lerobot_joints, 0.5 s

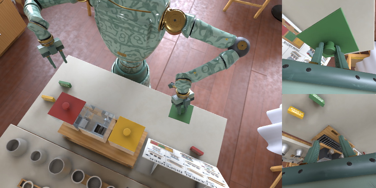R joints 37 65 -25 133 113 -103 27, 394 -244 262, 22 35 -91, -86 52 -1, 50. L joints 60 94 -84 136 67 -85 128, 331 449 159, 28 31 -91, -74 67 0, 28. Torso joints 331. Base. Camera 793 318 1153, -42 -10 -90, -38 92 7
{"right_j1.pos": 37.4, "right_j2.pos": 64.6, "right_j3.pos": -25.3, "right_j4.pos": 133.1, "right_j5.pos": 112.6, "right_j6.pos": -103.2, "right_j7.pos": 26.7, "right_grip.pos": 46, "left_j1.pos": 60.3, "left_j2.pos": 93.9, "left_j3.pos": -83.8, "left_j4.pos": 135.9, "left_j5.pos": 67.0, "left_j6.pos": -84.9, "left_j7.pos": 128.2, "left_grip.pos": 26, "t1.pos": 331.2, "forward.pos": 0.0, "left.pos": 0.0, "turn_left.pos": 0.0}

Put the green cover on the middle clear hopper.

{"right_j1.pos": 37.6, "right_j2.pos": 64.7, "right_j3.pos": -25.2, "right_j4.pos": 133.2, "right_j5.pos": 112.9, "right_j6.pos": -103.3, "right_j7.pos": 26.7, "right_grip.pos": 46, "left_j1.pos": 79.4, "left_j2.pos": 78.4, "left_j3.pos": -79.1, "left_j4.pos": 140.0, "left_j5.pos": 99.3, "left_j6.pos": -119.0, "left_j7.pos": 148.3, "left_grip.pos": 17, "t1.pos": 329.7, "forward.pos": 0.0, "left.pos": -0.2, "turn_left.pos": 0.0}
